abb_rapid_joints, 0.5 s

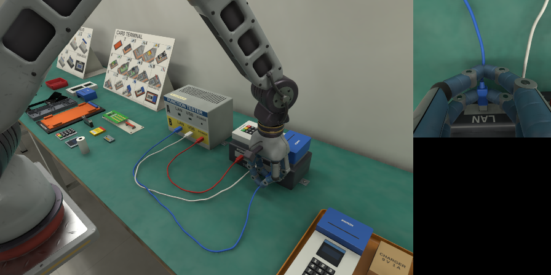R joints 30 43 104 0 33 -119, 760 -276 48, 0 0 -100, 1 100 0, 0, tips 19 -3 147, 18 7 147, -18 12 146, -18 -12 146. Torso joints 427. Base. Camera 300 -528 525, 59 59 -55, 68 -73 -6
MoveAbsJ [29.6,42.9,103.6,0.0,33.4,-118.7], vmax, fine, tool0;
g_MoveTo 0.0;
Set_thumb [18.5,-2.6,147.1];
Set_index [18.4,6.7,147.4];
Set_middle [-18.4,12.3,145.5];
Set_ring [-18.4,-12.0,145.8];
Set_torso [427.4];
Set_base [0.0,0.0,0.0];

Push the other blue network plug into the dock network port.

MoveAbsJ [28.6,44.2,100.3,0.0,35.3,-117.7], vmax, fine, tool0;
Set_thumb [18.5,26.7,127.0];
Set_index [18.4,-34.5,117.0];
Set_middle [-18.4,-25.3,121.2];
Set_ring [-18.4,26.4,120.4];
